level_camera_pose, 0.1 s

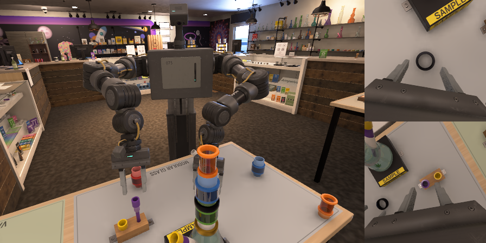R -160 411 466, 6 93 -35, -99 0 -17, 48. L 78 508 569, -10 95 -30, -96 0 29, 80. Base. Camera 561, -1 38 93, 100 3 0
R460603366506593465401500483048 L519627392490595470404500529080 B500500500

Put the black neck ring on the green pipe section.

R460603367 L519629391491594469404500528080
